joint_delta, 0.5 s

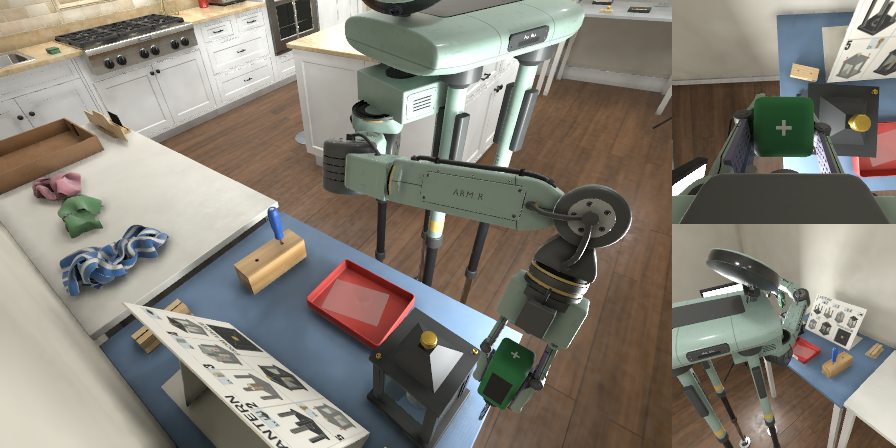R joints -41 113 -89 73 83 -100 92, 440 616 1017, 45 16 -88, 33 -94 0, 42. Torso joints 615. Base. Camera 713 711 1505, -32 -68 -66, -87 48 -7

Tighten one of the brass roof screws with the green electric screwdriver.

R561557611568546449427490 B500500500
